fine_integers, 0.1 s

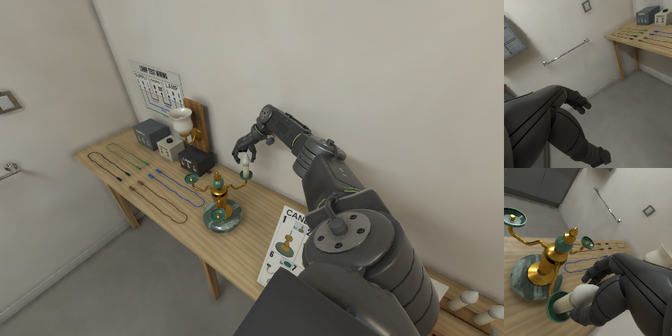R 519 -570 1062, -2 0 -100, 81 58 -2, 39, tips 12 13 105, 20 65 106, 5 65 105, -8 34 55, -18 33 50. L 402 300 1098, 0 -27 -96, -100 -1 0, 65, tips 13 -1 104, 20 -78 106, 5 -78 105, -8 -34 55, -18 -33 50. Base. Head -53 41. Camera 104 -67 1594, 45 -60 -66, -79 -61 0
51902,-56958,106171,-14296,-27825,194,3874,1217,1345,10461,2035,6466,10584,521,6492,10526,-797,3351,5539,-1791,3264,4978,40226,30030,109814,20872,-20585,2907,6503,1278,-52,10450,2001,-7806,10552,494,-7824,10524,-846,-3420,5522,-1759,-3307,4969,0,0,0,-9185,7208

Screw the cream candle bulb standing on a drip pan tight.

51962,-56959,106075,-14310,-27800,227,3218,1217,1845,10461,2035,5766,10584,521,5992,10526,-798,3367,5513,-1775,3261,4921,40250,30016,109813,20874,-20584,2900,6497,1285,-75,10452,1996,-7743,10539,493,-7839,10525,-854,-3431,5487,-1731,-3309,4968,-1,-3,-2,-9180,7209
